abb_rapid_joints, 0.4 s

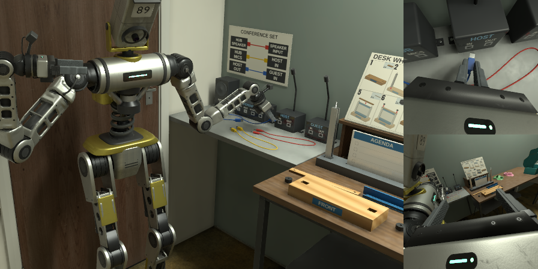R joints 20 47 49 124 -45 91 -15, 265 -276 454, 30 95 -7, 95 -30 4, 110. L joints -4 23 85 97 9 -80 -9, 91 747 67, 11 63 -77, 96 -27 -8, 14. Torso joints 462. Base. Camera 1496 -778 737, -74 58 -35, 61 80 3
T_ROB_R: MoveAbsJ [19.9,47.5,48.8,123.7,-44.6,90.6,-15.3], vmax, fine, tool0;
T_ROB_R: g_MoveTo 110.0;
T_ROB_L: MoveAbsJ [-4.3,23.3,84.8,97.3,8.5,-80.0,-8.8], vmax, fine, tool0;
T_ROB_L: g_MoveTo 14.1;
Set_torso [461.8];
Set_base [0.0,0.0,0.0];

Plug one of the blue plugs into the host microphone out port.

T_ROB_R: MoveAbsJ [20.0,47.4,48.8,123.8,-44.6,90.6,-15.3], vmax, fine, tool0;
T_ROB_L: MoveAbsJ [7.9,24.5,74.1,91.1,-11.5,-78.4,12.1], vmax, fine, tool0;
T_ROB_L: g_MoveTo 7.2;
